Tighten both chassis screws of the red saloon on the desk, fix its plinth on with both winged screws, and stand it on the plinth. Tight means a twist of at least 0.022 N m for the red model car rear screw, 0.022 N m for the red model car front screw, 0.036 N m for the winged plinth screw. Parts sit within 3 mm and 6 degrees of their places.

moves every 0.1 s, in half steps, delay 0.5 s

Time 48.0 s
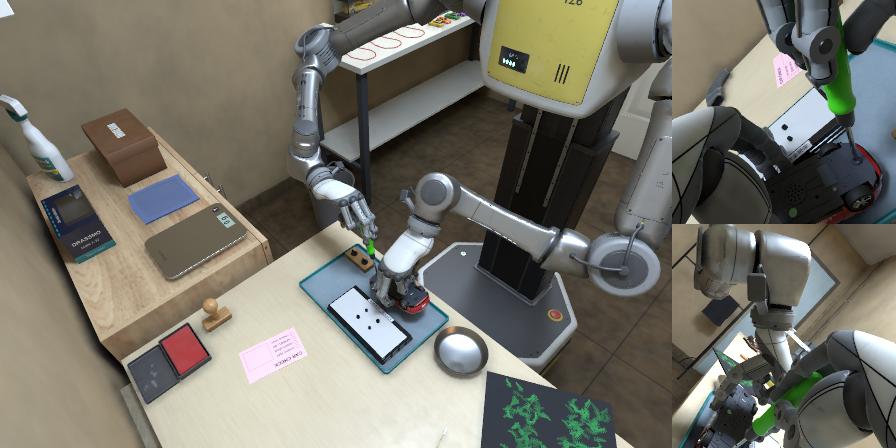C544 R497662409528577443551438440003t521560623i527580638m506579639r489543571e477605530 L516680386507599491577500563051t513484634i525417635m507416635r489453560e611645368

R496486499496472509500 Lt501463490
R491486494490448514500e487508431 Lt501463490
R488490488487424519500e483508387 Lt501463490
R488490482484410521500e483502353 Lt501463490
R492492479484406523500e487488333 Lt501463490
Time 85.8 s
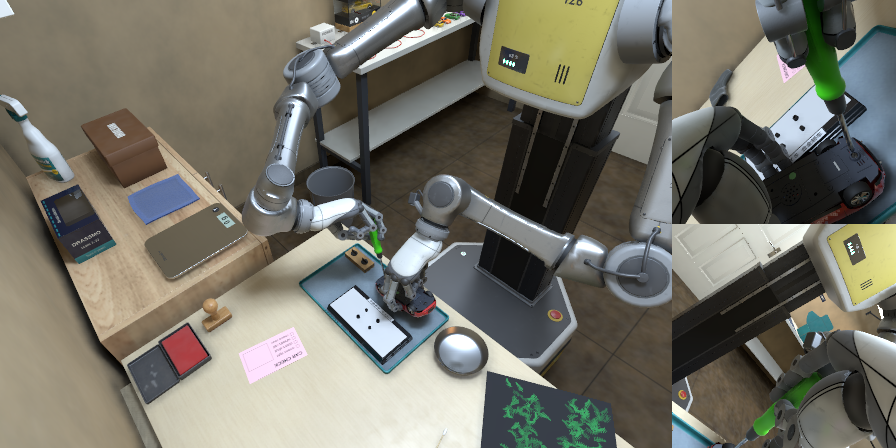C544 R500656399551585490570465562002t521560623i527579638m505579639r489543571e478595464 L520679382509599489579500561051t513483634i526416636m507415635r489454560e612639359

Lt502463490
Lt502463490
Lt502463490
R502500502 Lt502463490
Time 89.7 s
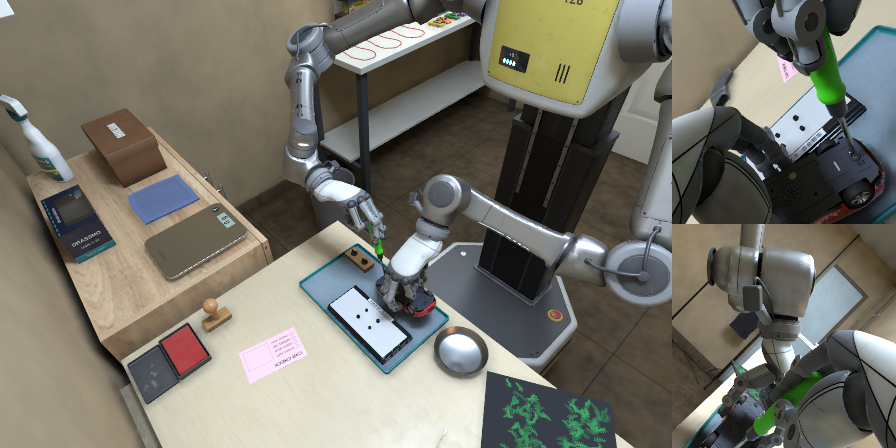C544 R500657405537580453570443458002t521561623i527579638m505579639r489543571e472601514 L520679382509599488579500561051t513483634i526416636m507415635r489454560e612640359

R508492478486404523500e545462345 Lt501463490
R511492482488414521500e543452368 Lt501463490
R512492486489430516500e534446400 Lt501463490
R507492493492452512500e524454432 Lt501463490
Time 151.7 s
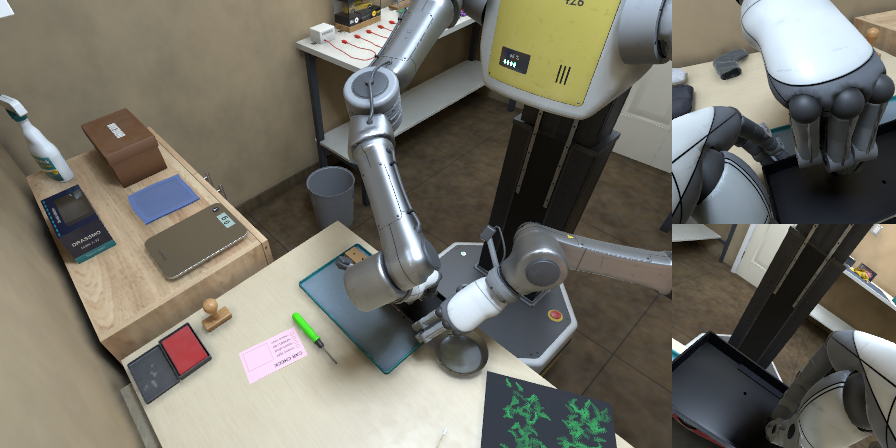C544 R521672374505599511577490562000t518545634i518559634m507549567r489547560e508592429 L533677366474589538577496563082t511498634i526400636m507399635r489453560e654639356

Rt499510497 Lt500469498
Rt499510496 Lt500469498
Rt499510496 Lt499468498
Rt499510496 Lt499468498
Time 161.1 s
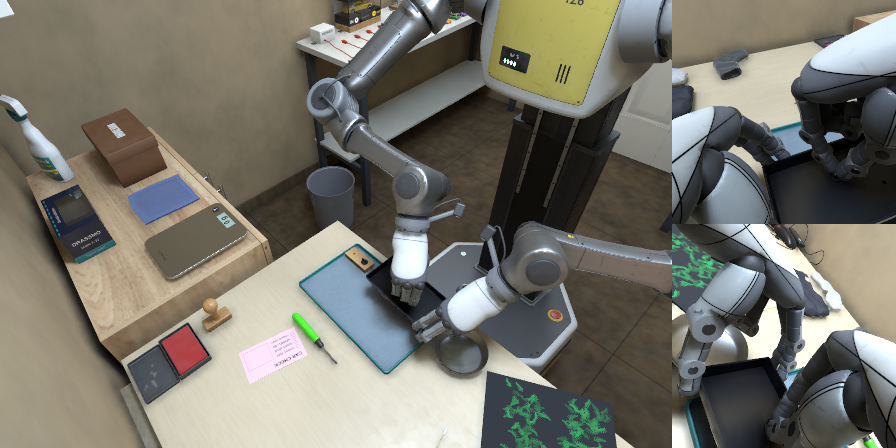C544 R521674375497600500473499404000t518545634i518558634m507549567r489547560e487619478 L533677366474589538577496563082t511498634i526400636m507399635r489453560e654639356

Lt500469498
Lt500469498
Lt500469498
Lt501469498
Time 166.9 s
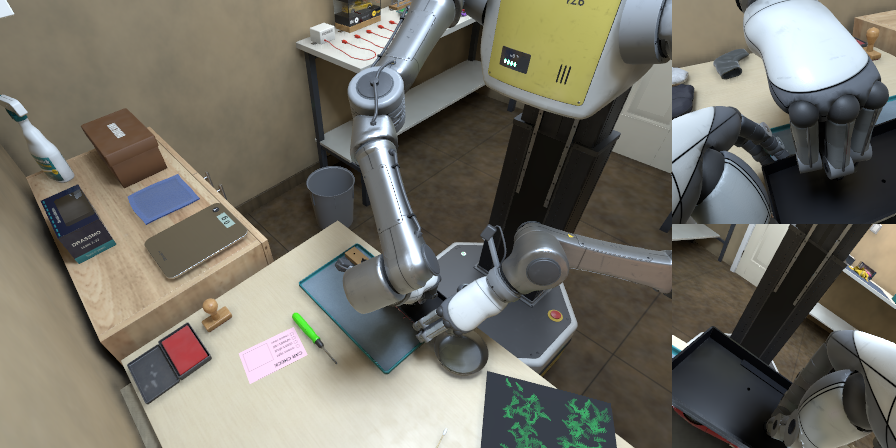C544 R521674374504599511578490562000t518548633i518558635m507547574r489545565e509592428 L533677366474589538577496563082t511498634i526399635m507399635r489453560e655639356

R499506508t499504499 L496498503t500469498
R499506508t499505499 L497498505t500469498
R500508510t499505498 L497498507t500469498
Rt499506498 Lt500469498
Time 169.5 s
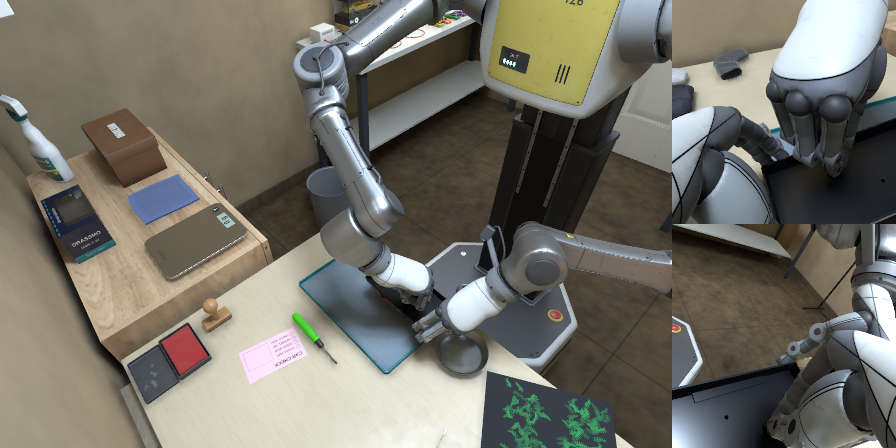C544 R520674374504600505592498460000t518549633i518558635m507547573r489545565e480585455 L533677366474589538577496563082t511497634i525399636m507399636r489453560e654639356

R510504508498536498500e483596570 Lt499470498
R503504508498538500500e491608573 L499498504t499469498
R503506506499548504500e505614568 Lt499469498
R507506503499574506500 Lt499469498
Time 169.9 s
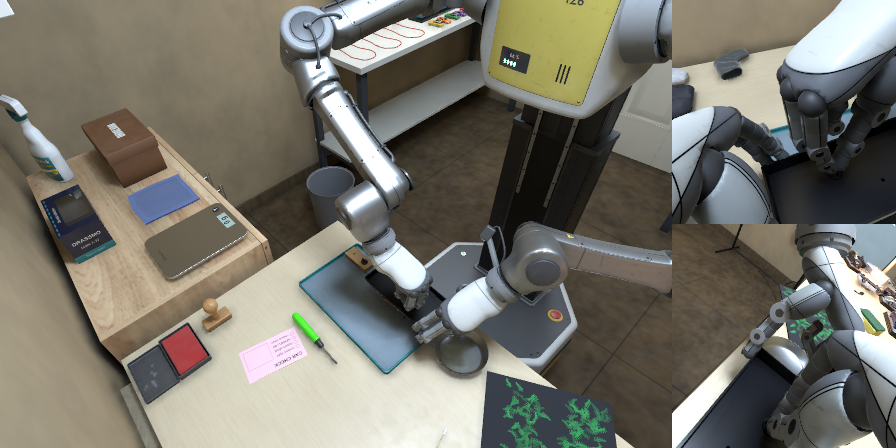C544 R520674374502600502567500426000t518549633i518558635m507547573r489545565e477572456 L533677366473589538577496564082t511497634i525399636m507399636r489453560e654639356

R505506503497598507500 Lt499469498
R503504504495598507500e560632528 Lt499469498i500516501
R501504504495580507500 Lt499469497i500516500
R502504502499544504500 Lt499469497
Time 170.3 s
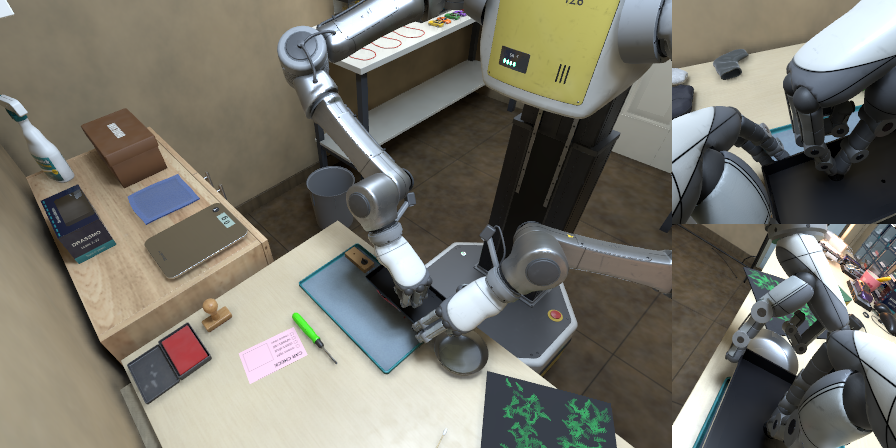C544 R521674375502600501541501409000t518549633i518558635m507547573r489545565e474590470 L533677366474589538577496563082t511498634i525399636m507399636r489453560e654639356

R502504502500516502500 Lt499469498
Lt499469498
Lt499469498
Lt499469498
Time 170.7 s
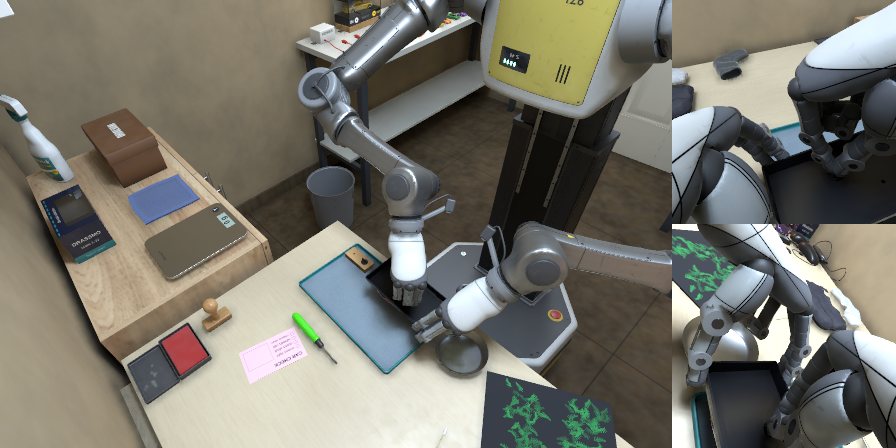C544 R521674375498600500479499402000t518549633i518558635m507547573r489545565e484615477 L533677366474589538577496563082t511497634i526399636m507399636r489453560e654639356

Lt499469498
R502502502 Lt499469498
R500498502 Lt499469498
R500496502 Lt499469498
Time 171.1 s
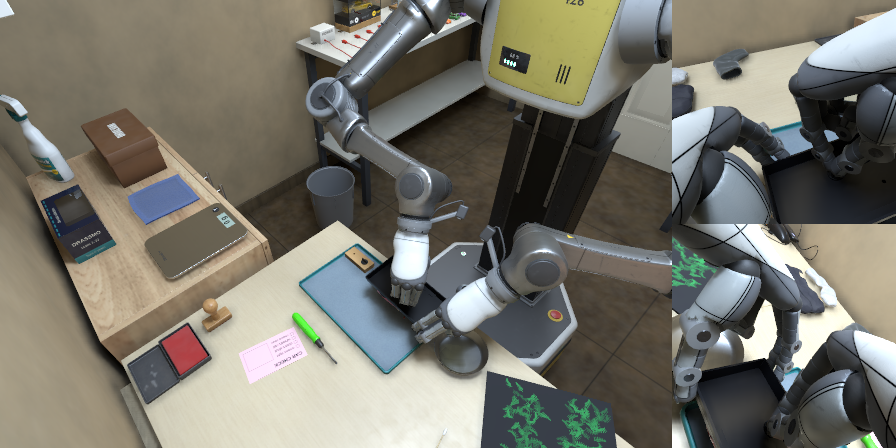C544 R521674375497600500472499404000t518549633i518558635m507547573r489545565e485617477 L533677366474589538577496563082t511498634i526399635m507399636r489453560e654639356

Lt499469498
R502496502t500504499i501494498 Lt499469498
Rt500504499 Lt499469498
Rt500505499 Lt499469498
Rt500506498i501494498m500500499 Lt499469498
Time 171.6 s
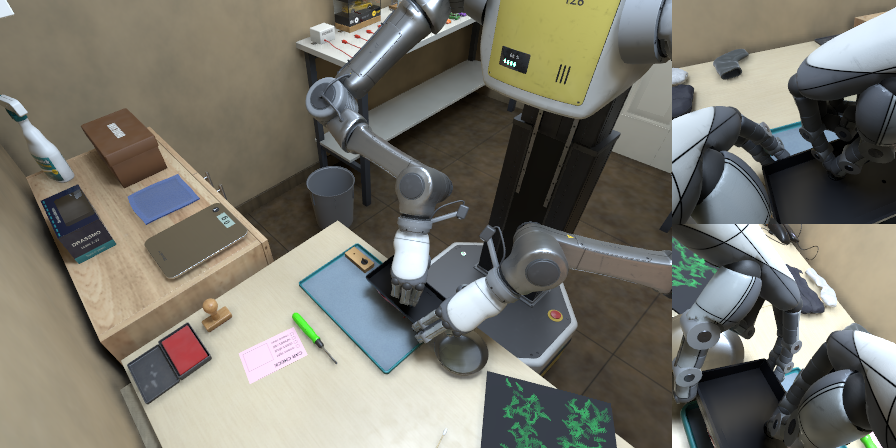C544 R521674375497600500472499404000t518549633i518559635m507547573r489545565e485617476 L533677366474589538577496563082t511498634i526399635m507399636r489453560e654639356

Rt500508497i501493497m500500498r500500499 Lt499469498
Rt501509497i502491497m500501498r500500498 Lt499469498
Rt501509497 Lt499469498
R498496500506500499500t500502499i501496498m500500502r500500502 Lt499469498
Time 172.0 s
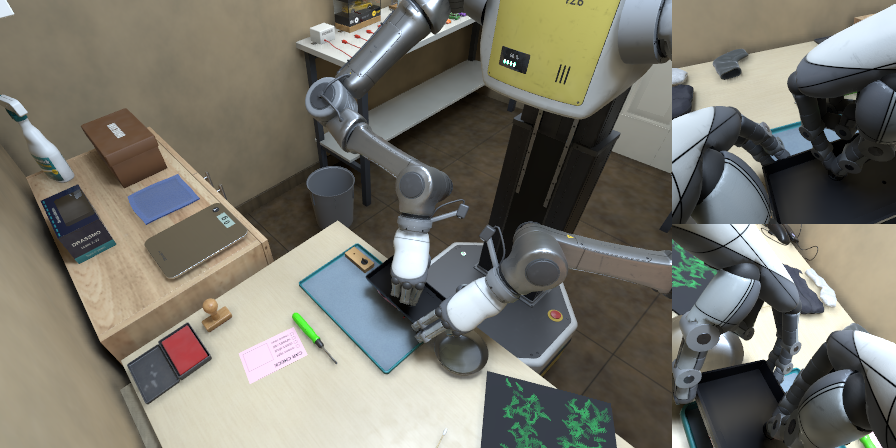C544 R521673375497600500472499404000t518548633i518558635m507547573r489545565e485616476 L533677366474589538577496563082t511498634i526400635m507399636r489453560e654639356

R498492498512496498500t498491500i499504499m500501504r500499506 Lt499469498
R498490498510480498500t497485500i498509500m500499507r500498507 Lt499469498
R500492500504458497500r500499506 Lt499469498
R500496502501428494500m500499504e457424498 Lt500469498
R500496502501406494500 Lt500469498
R500496502501406494500m500500501 Lt500469498
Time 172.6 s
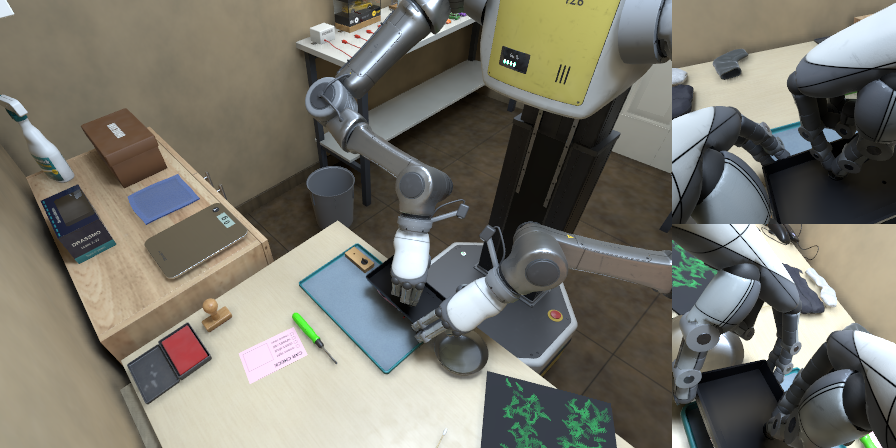C544 R521673375497600502472501404000t518548634i518559636m507548572r489545563e485616476 L533677366474589538577496563082t511498634i526400635m507399636r489453560e654639356

R500496502501414492500 Lt500469498
R498496500501422492500 Lt500469498
R496494499501428494500e514422430 Lt500469498
R500496498501432496500e521504461 Lt500469498
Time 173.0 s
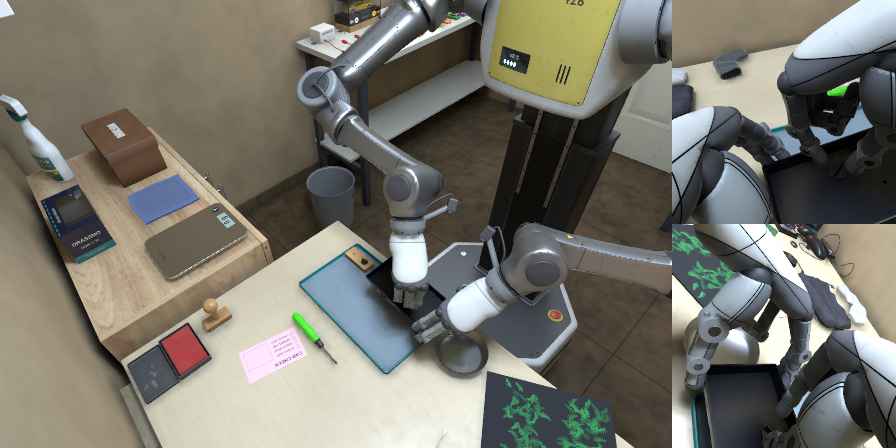C544 R521672375498600506510506401008t516533634i516568636m507547579r489543571e477600472 L533677366474589538577496563082t511498634i526400635m507399636r489453560e654639356

R505498503503424495500 Lt500469498
R503498506503408493500 Lt500469498
R505496503502396491500 Lt500469498
R507498503502392491500 Lt500469498
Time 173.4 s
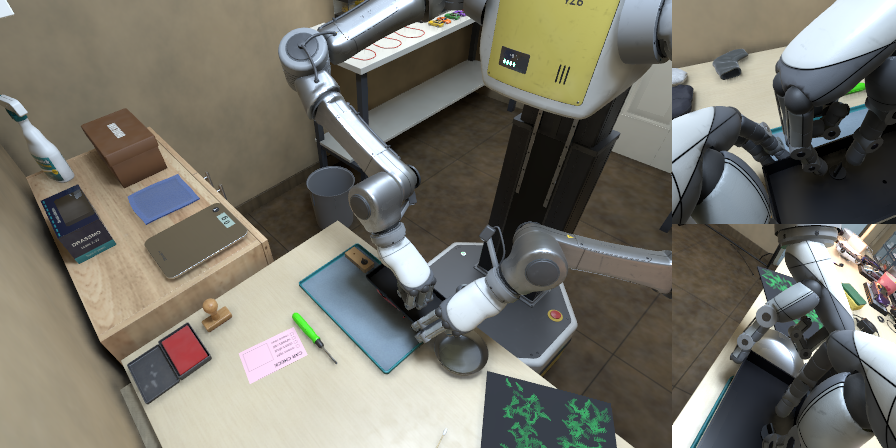C544 R521672374498600505565505424009t516533634i516568636m507547580r489544572e476578460 L533677366474589538577496563082t511498634i526400635m507399636r489453560e654639356

R506498501503390493500e589516400 Lt500469498
R505498503503392495500 Lt500469498
R503498504503400495500e597496407 Lt500469498
R501498506504416497500 Lt500469498
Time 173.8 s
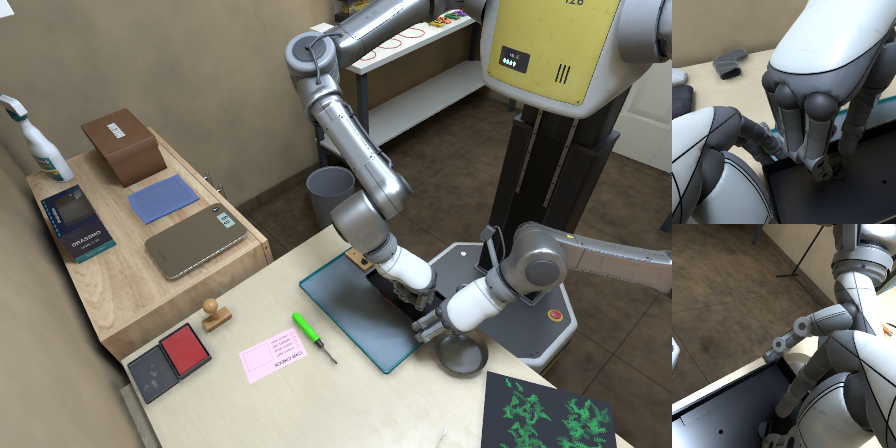C544 R521672374499600505596503473009t516533634i516568636m507547580r489544572e483587452 L533677366474589538577496563082t511498634i526400635m507399636r489453560e654639356

R501496504504440499500 Lt500469498i498516501
R501498504502468502500 Lt500469498
R499498504 Lt500469498
Lt501469498
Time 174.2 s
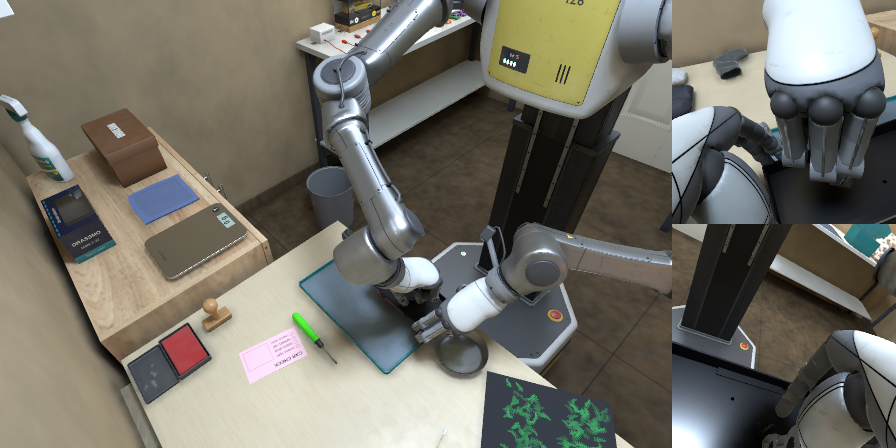C544 R522672374500600505588497547009t516533634i516568636m507547580r489544572e500589434 L533677366474589538577496563082t511498634i526400635m507399636r489453560e654639356

Lt501469498
Lt501469498
Lt501469498
Lt501469498
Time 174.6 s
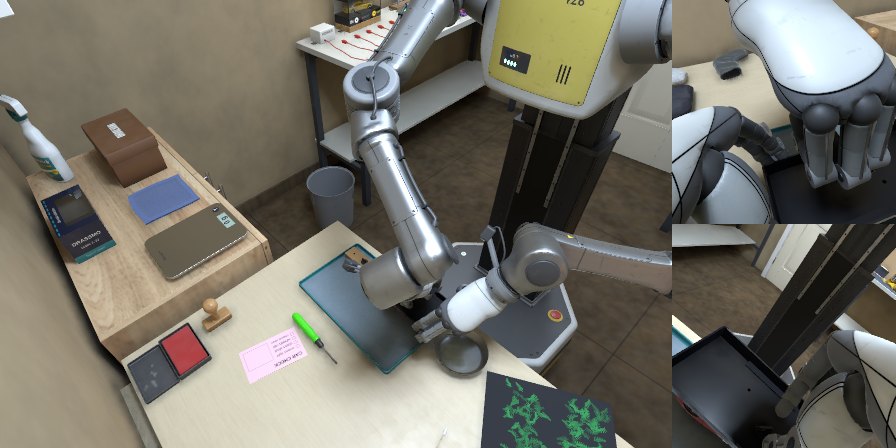C544 R522672374500600507566495575009t516533634i516568636m507547580r489544572e507589428 L533677366474589538577496563082t511498634i526400636m507399636r489453560e654639356

Lt501469498
Lt501469498
R501502504 Lt501469498
R501506504 Lt501469498
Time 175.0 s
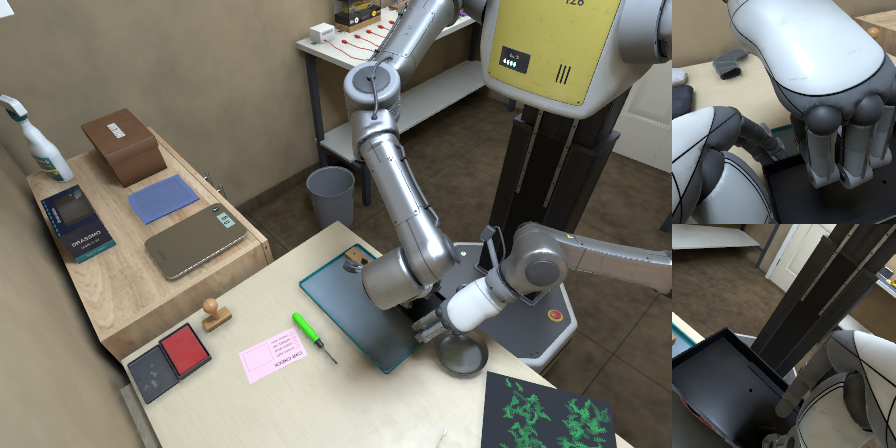C544 R522672374499600507566496575009t516533634i516568636m507547580r489544572e507589428 L533677366474589538577496563082t511498634i526400636m507399636r489453560e654639356

R501508506502500500500 Lt501469498
R499508506 Lt501469498
R499508504500500500500 Lt501469498
R499504504 Lt501469498
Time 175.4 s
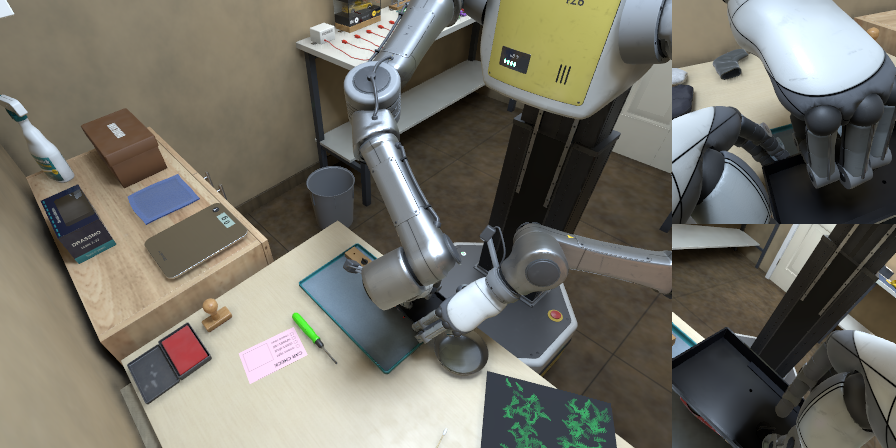C544 R522672374499600507566496575009t516533634i516568636m507547580r489544572e507589428 L533677366474589538577496563082t511498634i526400636m507399636r489453560e654639356

R501502504 Lt501469498
Lt501469498
Lt501469498
Lt501469498
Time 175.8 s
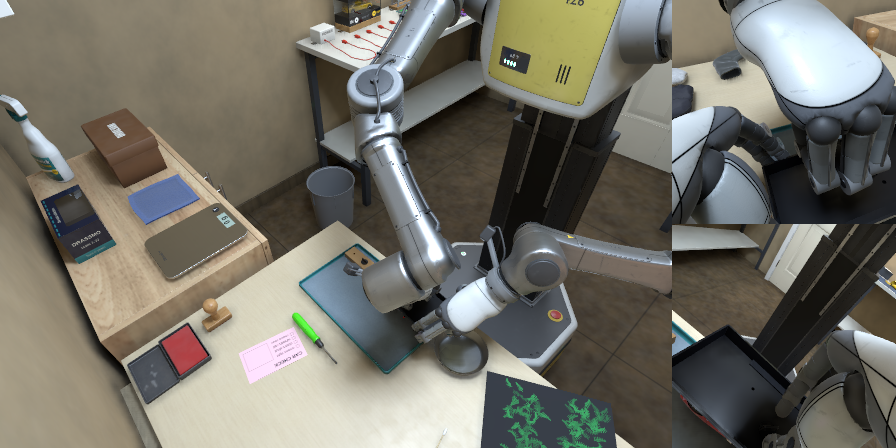C544 R522674375499600508566495575009t516533634i516568636m507547580r489544572e509591428 L533677366474589538577496563082t511498634i526400636m507399636r489453560e654639356

Lt501469498
Lt501469498
R501496504 Lt501469498
Lt501469498
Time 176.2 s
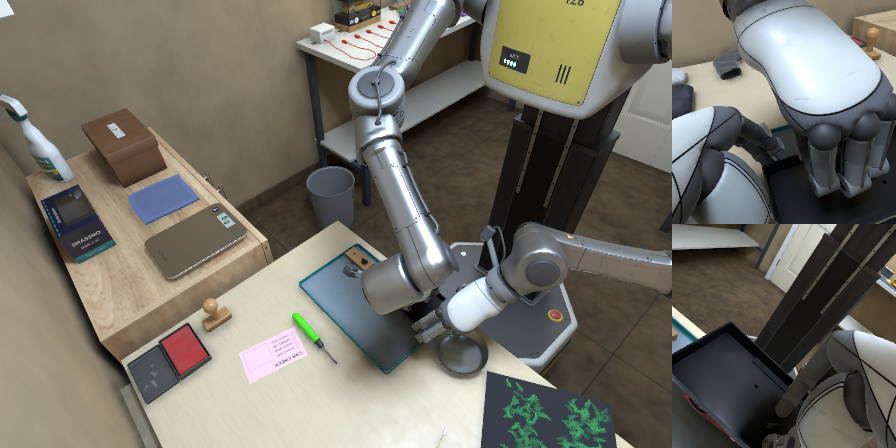C544 R521675375499600508566495575009t516533634i516568636m507547580r489544572e509591428 L533677366474589538577496563082t511498634i526400636m507399636r489453560e654639356

Lt501469498
Lt501469498
Lt501469498
Lt501469498
R501498504500506500500t500502500i500497500 Lt501469498
R501498504500524502500t501504500i501495500e489496506 Lt501469498
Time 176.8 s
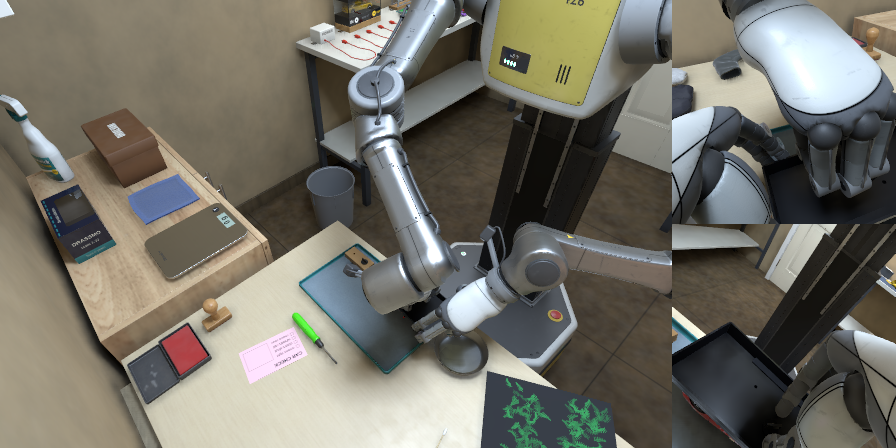C544 R521675375499600508566495575009t516533634i516568636m507547580r489544572e509591428 L533677366474589538577496563082t511498634i526400636m507399636r489453560e654639356

R499498504499548504500i501494500 Lt501469498
R499498504497582505500t501504500i501494500 Lt501469498
R499498504497608507500t500503500i500495500e405494581 Lt501469498
R497498505497620507500t500503501i500494500 Lt501468498
R498496502497620507500t500501500i500497499e410476596 Lt501468498
R499496504495614505500t500504498i501493497m500500499r500500499 Lt501469498
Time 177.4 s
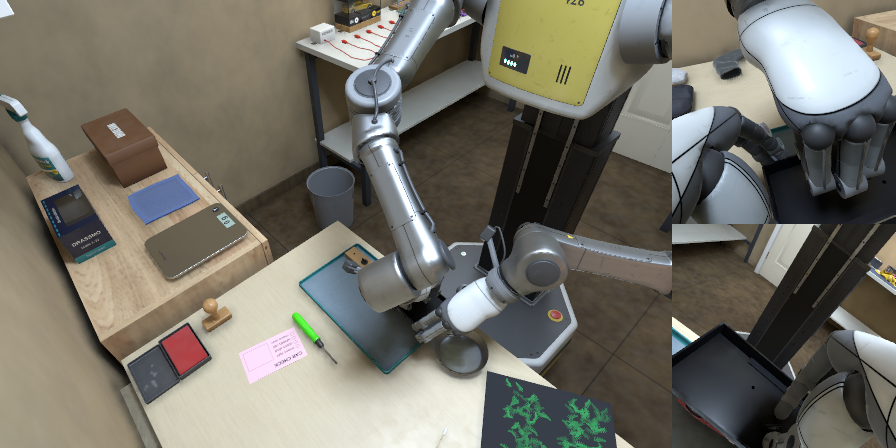C544 R521675375498600508578496563003t516536634i517564636m507547580r489544572e505590430 L533677366474589538577496563082t511498634i526400636m507399636r489453560e654639356

R499498504495604505500t501508496i502490495m500500496r500500497e444444559 Lt501469498
R501498504496586503500t501510497i502490496e468426524 Lt501469498
R501498504496566503500t500508498m500500497r500500497 Lt501469498
R501496504496554503500t500507498m500500497r500500497e491460504 Lt501469498
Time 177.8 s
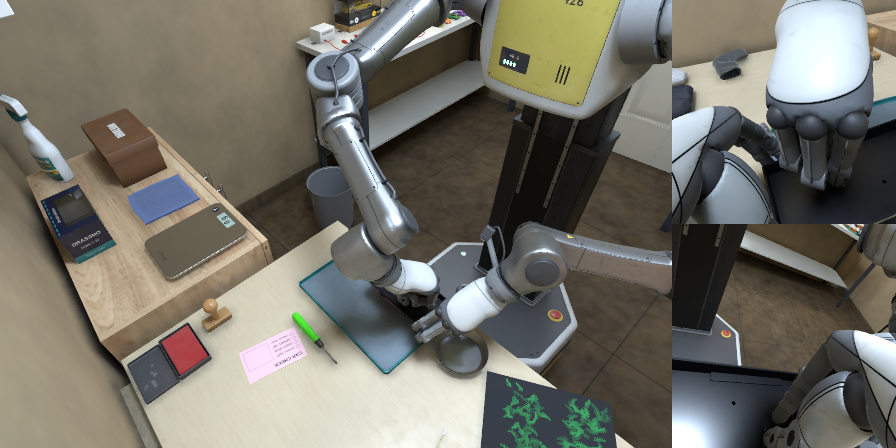C544 R521675375498600508599503488000t516538635i517560637m507547580r489544572e486587448 L533677366474589538577496563082t511498634i526399636m507399636r489453560e654639356

R505496505498550502500t500507498i502491497m500500497r500500497e481530542 Lt501469498
R505498507498554500500t500507498i502490497m500500497r500500497e479600575 Lt501469498
R501498506497572505500t500507498i501491497m500500497r500501497e492640591 Lt501468498
R499498506495590507500t500508498m500500497r500501497e517658582 Lt501468498m499515498
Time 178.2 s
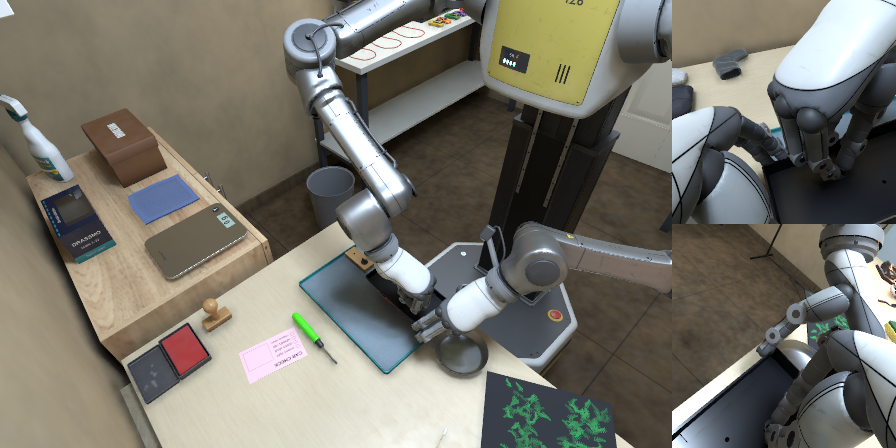C544 R521675375498600507573506432000t517541633i518557635m507547576r489544568e478573454 L533677366474589538577496563082t511498634i526400636m507399636r489453560e654639356

R501500504496600509500t500508497i501490496m500500497r500501497 Lt501468498
R500500502496602509500t500508497m500500497r500501497 Lt501468498
R500498502497576507500t500508497m500501497 Lt501468498
R500498502499538504500t500508497r500501499 Lt501468498
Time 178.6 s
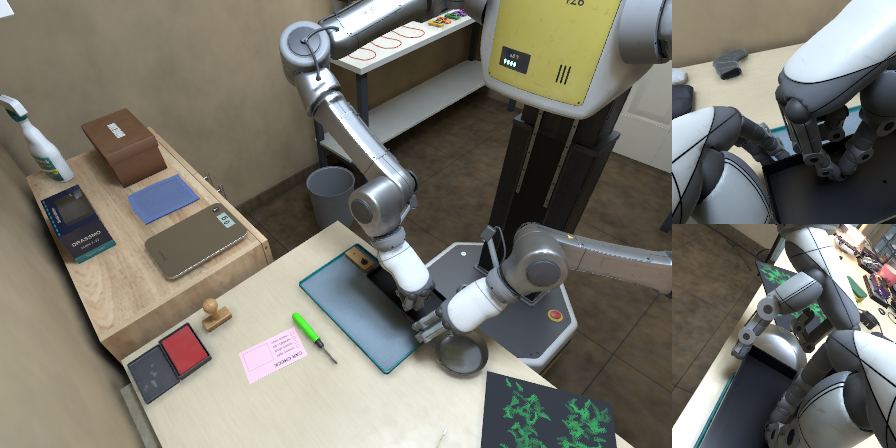C544 R521675375499600508540507409000t517542633i519557635m507547572r489544565e475587466 L533677366474589538577496563082t511498634i526400636m507399636r489453560e654639356

Rt500508498r500501499 Lt501468498
Rt500506498i501492497 Lt501468498
Rt500504499i501494498 Lt501468498
Rt500502499i500497499 Lt501468498
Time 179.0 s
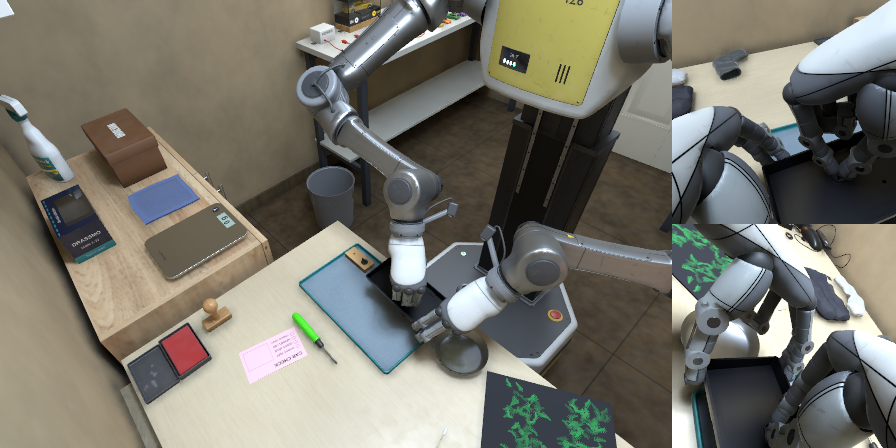C544 R521675375499600506476506403000t517542633i518556635m507548569r489545561e483612474 L533677366474589538577496563082t511498634i526400636m507399635r489453560e654639356

Rt500500499i501500500 Lt501468498
Rt500499500i500501500 Lt501468498
Lt501468498
Rt500499500 Lt501468498
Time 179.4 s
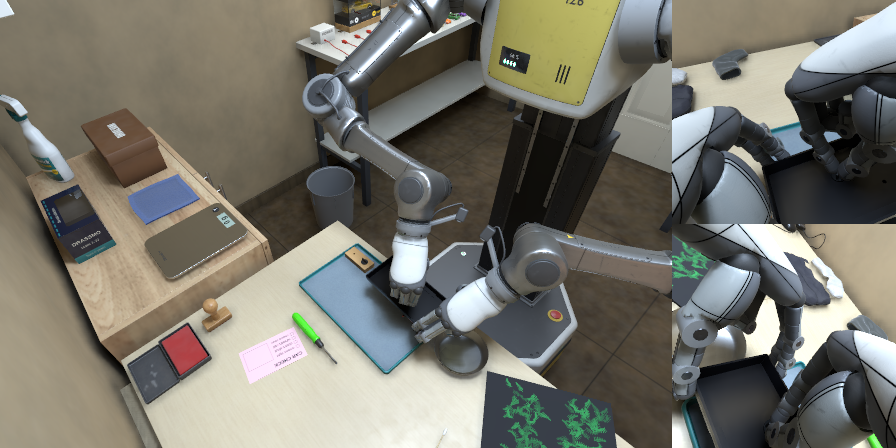C544 R521675375498600506472505404000t517542633i518557635m507549568r489546560e484613473 L533677366474589538577496563082t511498634i526400636m507399635r489453560e654639356

Rt500498500i500501500 Lt501468498
Rt499495500i499505499m500500501r500499502 Lt501468498
Ri498509500m500499505r500499505 Lt501468498
Ri499507500m500499504r500497507 Lt501468498
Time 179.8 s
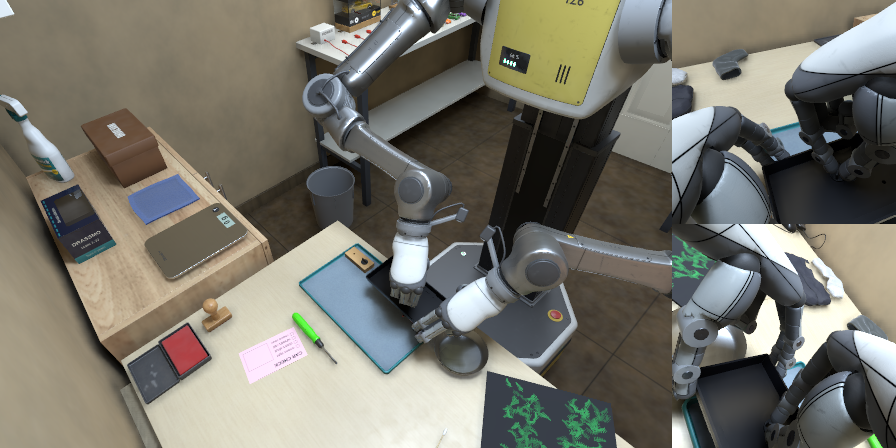C544 R521675375498600506472505404000t517541633i518559635m507549568r489546560e484613473 L533677366474589538577496563082t511498634i526400636m507399635r489453560e654639356

Rt499498501m500499508r500498507 Lt501468498
R500488502m500500505r500499506 Lt501468498
R500470502m500501504 Lt501468498
R496460509500484498500m500500502r500500502 Lt501468498i499516500
R486462525500462498500m500500502 Lt501468498
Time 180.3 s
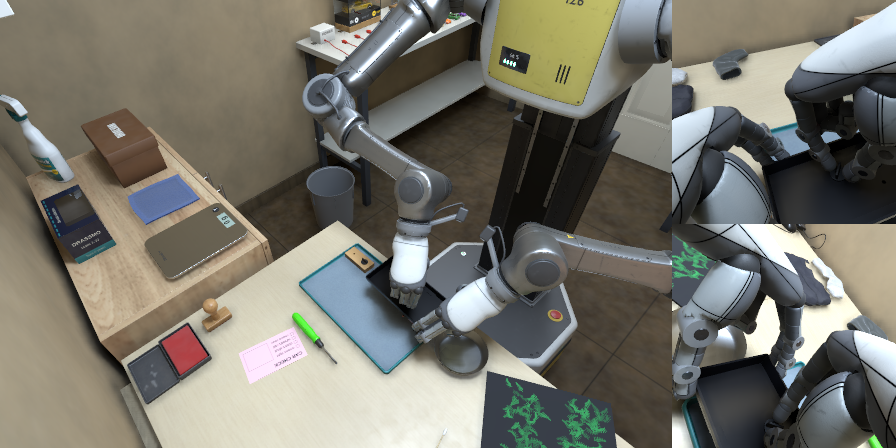C544 R521675375498600506472506404002t516537633i517563635m507548569r489545562e484613473 L533677366474589538577496563082t511498634i526400636m507399635r489453560e654639356

R473474544500436498500m500500502 Lt501468498
R465488555500416498500m500500502r500500501e438398550 Lt501468498
R463498562502406498500e443372531 Lt501468498
R463500564501406496500e454348504 Lt501468498
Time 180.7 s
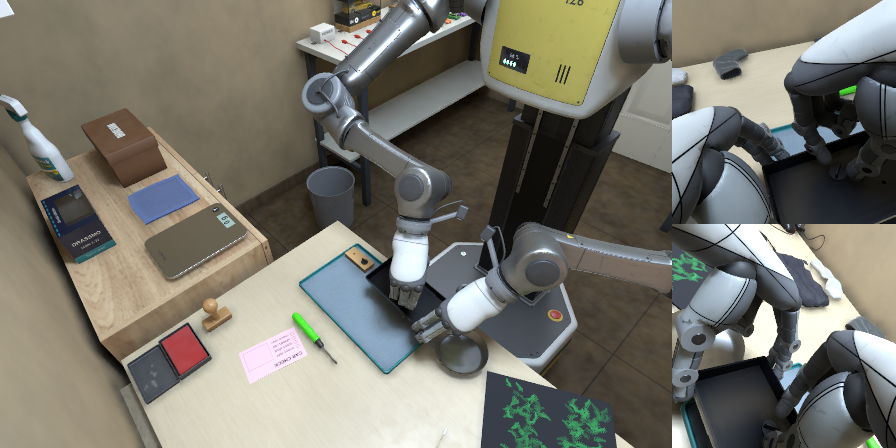C544 R521672375498600506472505404006t516535634i517567635m507548576r489544570e483612473 L533677366474589538577496563082t511498634i526400636m507399635r489453560e654639356

R464498558501414496500e473340473 Lt501468498
R466496547501428496500e492362455 Lt501468498
R468498538502440498500m499500501e500426469 Lt501468498
R473498540502438498500e499498504 Lt501468498
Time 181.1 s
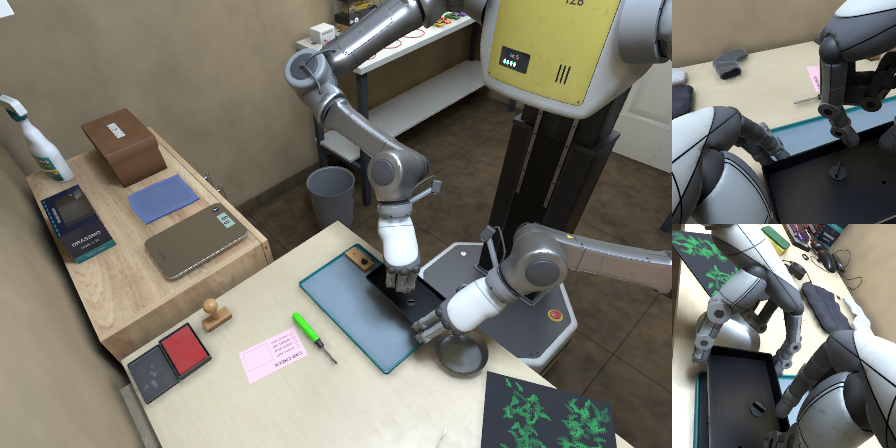C544 R515667384496600505521506402006t516535634i517567635m507547579r489543571e471591482 L533677366474589538577496563082t511498634i526400635m507400635r489453560e654639356

R469500554502422498500 Lt501468498
R465500563501408496500 Lt501468498
R463500566501402496500e505534495 Lt501468498
R463500564504402497500e508518478 Lt501468498
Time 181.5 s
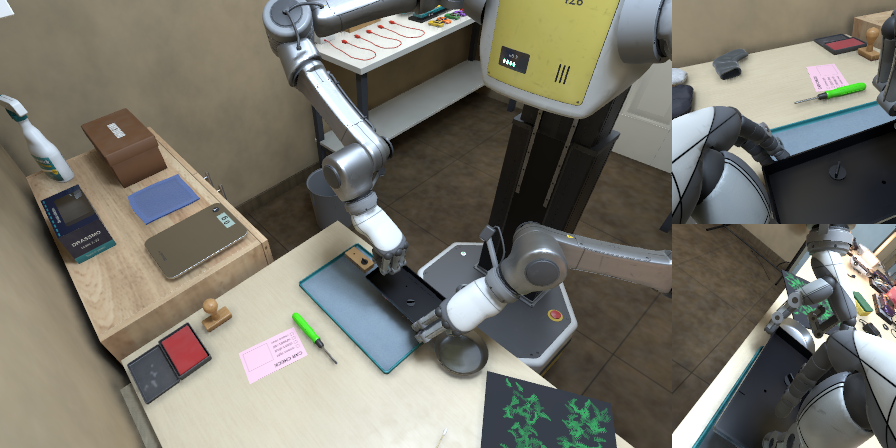C544 R508667394495600503571505430006t516535634i517567635m507547580r489543572e467566478 L533677366474589538577496563082t511498634i526400635m507400635r489453560e654639356

R463500562504402499500e509506470 Lt501468498
R461502562504406499500 Lt501468498
R459510563504418499500 Lt501468498
R460516558504436499500 Lt501468498
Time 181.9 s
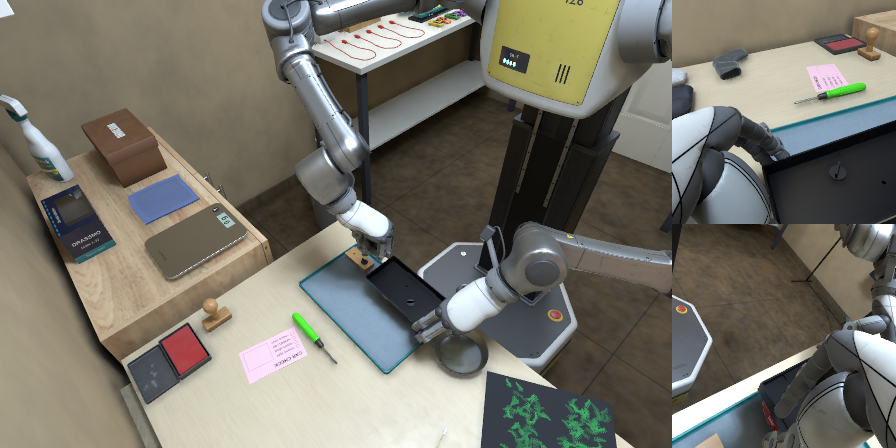C544 R501668405496600499598504479006t516535634i517567635m506547580r489543572e467574482 L533677366474589538577496563082t511498634i526400635m507400635r489453560e654639356

R468522549502464500500 Lt501468498
R478524535502486500500 Lt501468498
R488516521 Lt501468498
Lt501468498
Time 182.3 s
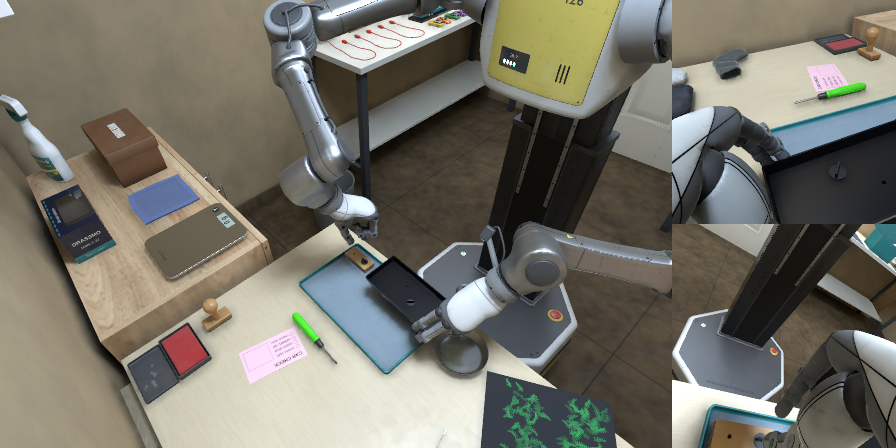C544 R493668417498600498590503544006t516535634i517567635m506547580r489543572e468575479 L533677366474589538577496563082t511498634i526400635m507400635r489453560e654639356

Lt501468498
Lt501468498
Lt501468498
Lt501468498
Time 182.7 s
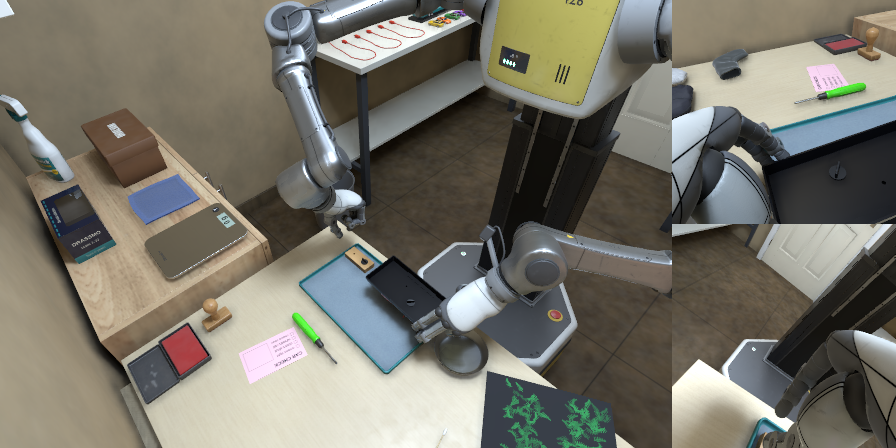C544 R487673426499600498577502563006t516535634i517567635m506547580r489543572e467577481 L533677366474589538577496563082t511498634i526400635m507400635r489453560e654639356

R502498500 Lt500468498
Lt500468498
R502500500 Lt500468498
Re502496489 Lt500468498
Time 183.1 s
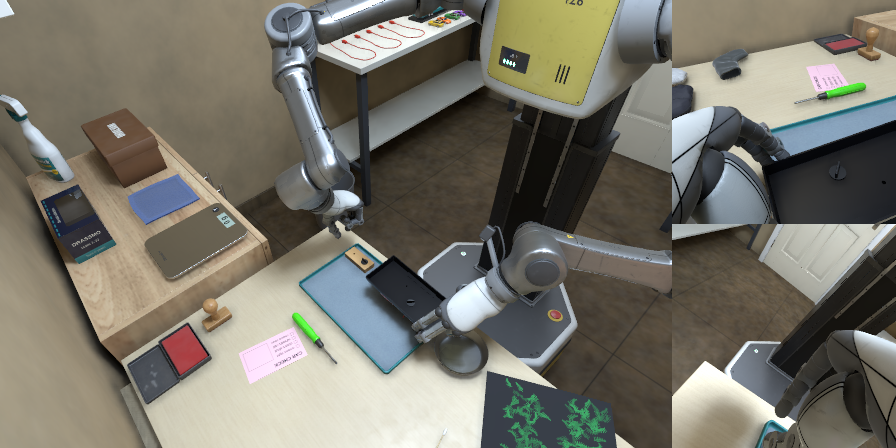C544 R486673426499600499577502563006t516535634i517567635m506547580r489543572e467577481 L533677366474589538577496563082t511498634i526400635m507400635r489453560e654639356

Lt500468498
Lt500468498
R506502497 Lt500468498
R514504487 Lt500468498
R522508478 Lt500468498
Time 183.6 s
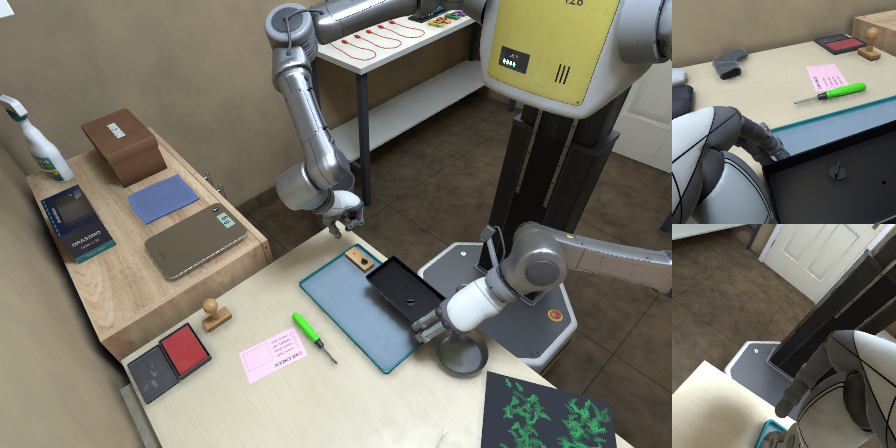C544 R486673426499600499578502563006t516535634i517567635m506547580r489543572e468577480 L533677366474589538577496563082t511498634i526400635m507400635r489453560e654639356

R527512473 Lt500468498
R529514468 Lt500468498
R530514466 Lt500468498
R532512466 Lt500468498
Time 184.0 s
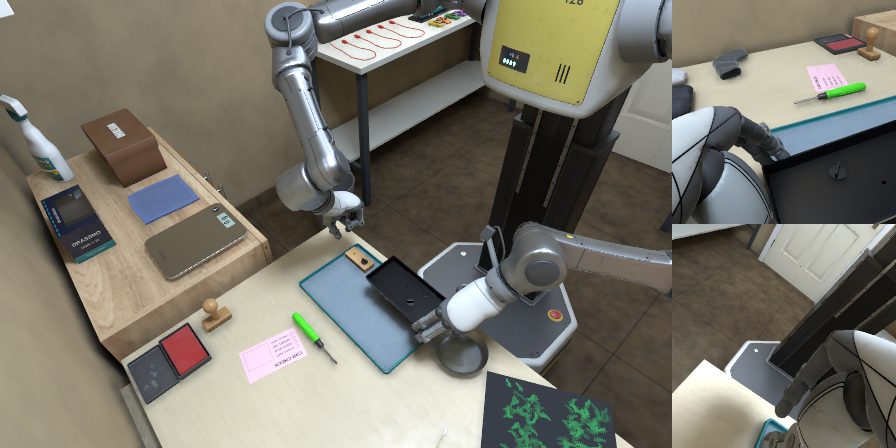C544 R487673425499600499578502563006t516535634i517567635m506547580r489543572e468577479 L533677366474589538577496563082t511498634i526400635m507400635r489453560e654639356

R531514468500502502500 Lt500468498
R526516475 Lt500468498
R519520482e515514473 Lt500468498
R510518490498500500500 Lt500468498
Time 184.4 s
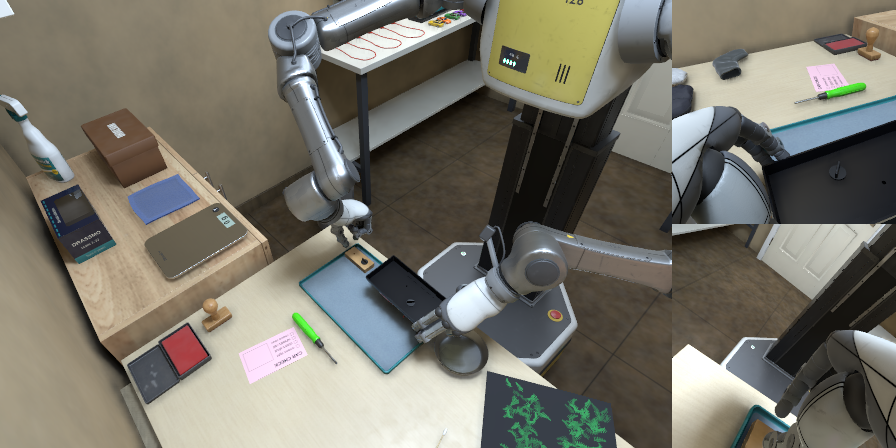C544 R492676419499600499577501563006t516535634i517567635m506547580r489543572e471581472 L533677366474589538577496563082t511498634i526400635m507400635r489453560e654639356

R504516497 Lt500468498
R500510502 Lt500468498
Lt500468498
Lt500468498
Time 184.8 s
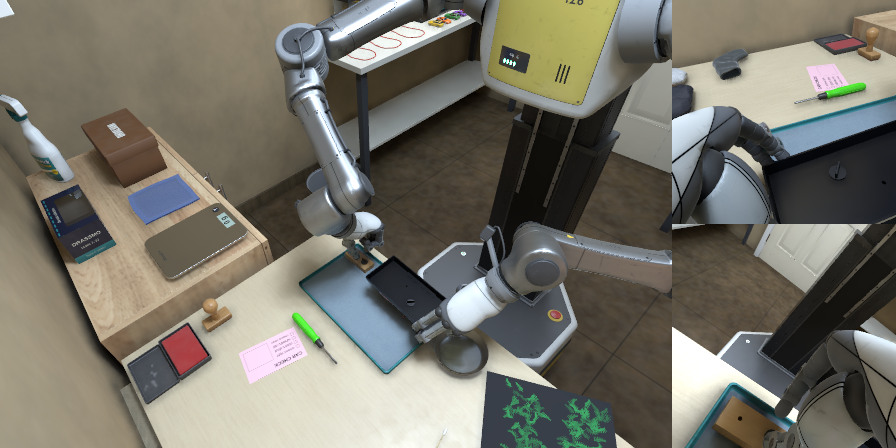C544 R497679413498600500578502563006t516535634i517567635m506547580r489543572e473584467 L533677366474589538577496563082t511498634i526400635m507400635r489453560e654639356

Lt500468498
Rt500501500i499501500 Lt500468498
Rt501504500i500497500 Lt500468498
Rt501505500 Lt500468498
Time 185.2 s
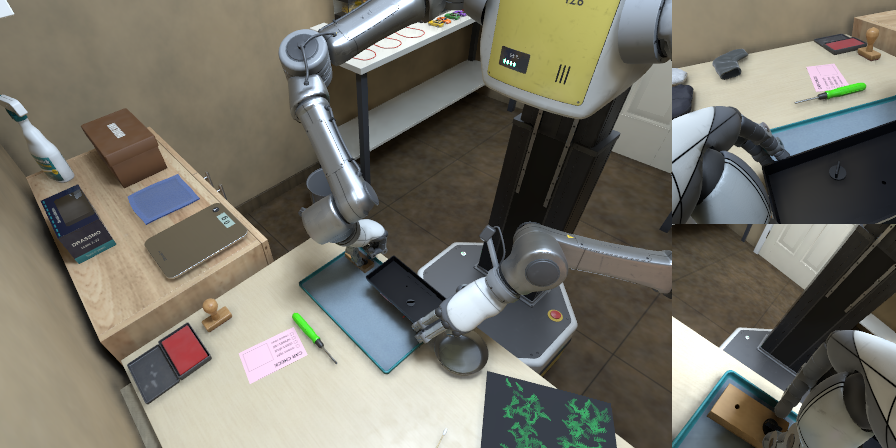C544 R499683411498600499578502563006t516535634i517567635m506547580r489543572e475585465 L533677366474589538577496563082t511498634i526400635m507400635r489453560e654639356

Rt501505500i500496500 Lt500468498
Rt501504500i500496500 Lt500468498
Rt501504500i500496500 Lt500468498
Rt501504500i501496500 Lt500468498
Rt501504500i501496500 Lt500468498
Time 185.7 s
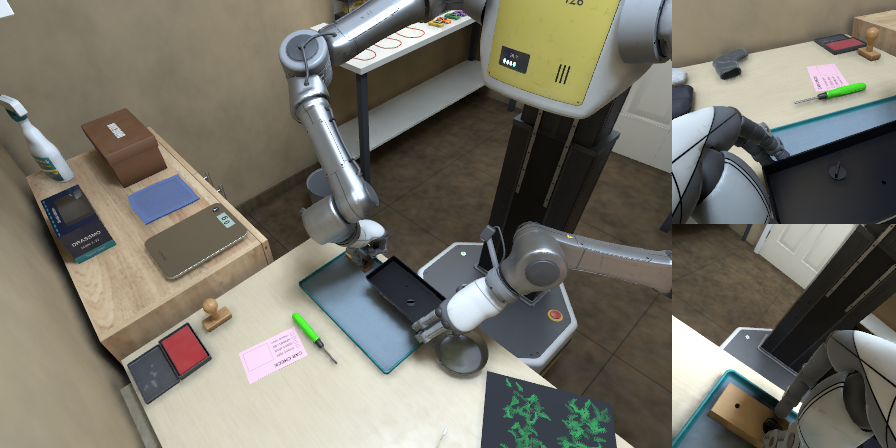C544 R499683411498600499578502563002t516538634i517565635m506547580r489543572e475585465 L533677366474589538577496563082t511498634i526400635m507400635r489453560e654639356

Ri501496500 Lt500468498
Rt500502499i500498499 Lt500468498
Rt501507497i501494497m500500498r500500498 Lt500468498
Rt501512496i501490496m501500496r500500497 Lt500468498
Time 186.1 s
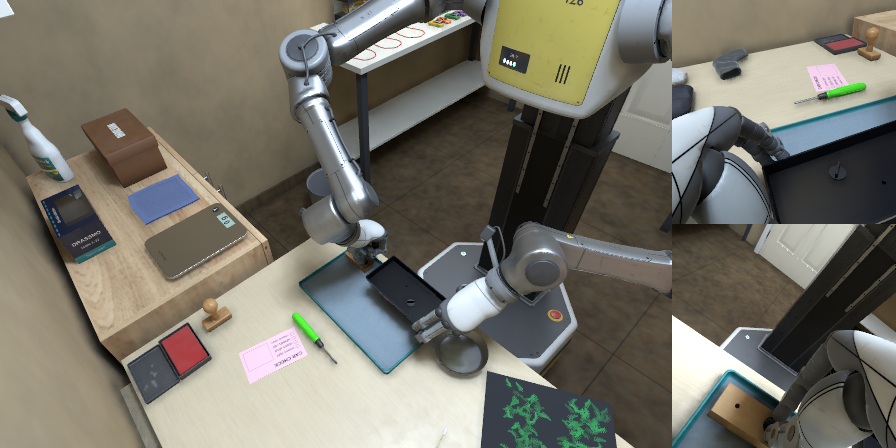C544 R499683411498600499578502563000t517543634i517560635m506547580r489543572e475585465 L533677366474589538577496563082t511498634i526400635m507400635r489453560e654639356

Rt501513496i502488496r500500497 Lt500468498
Rt501512496m500500497r500500497 Lt500468498
R500494502t501512496m500500497r500500497 Lt500468498
R500490502t501511495i502488495m500500497r500500497 Lt500468498
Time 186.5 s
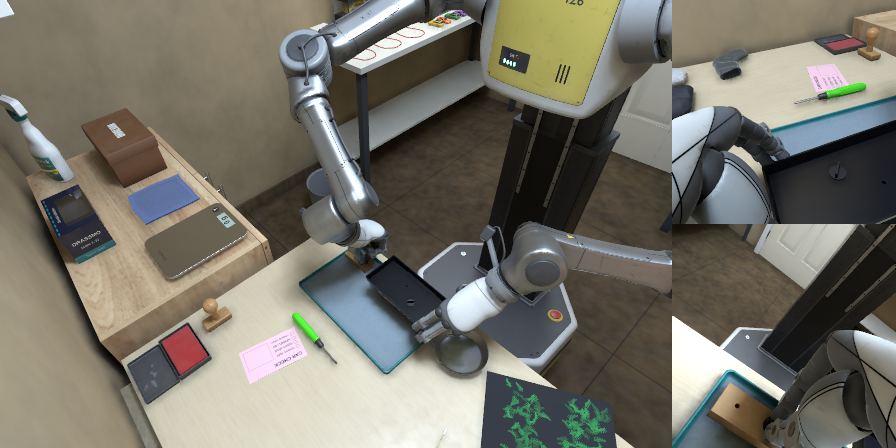C544 R499683411498600499578502563000t517543635i518559636m506547580r489543572e475585465 L533677366474589538577496563082t511498634i526400635m507400635r489453560e654639356

R500484502t501511495m500500497r500501497 Lt500468498
R503480504t501511495m500500497r500501497 Lt500468498
R500478502t501512496m500500497r500501497 Lt500468498
R500480502 Lt500468498
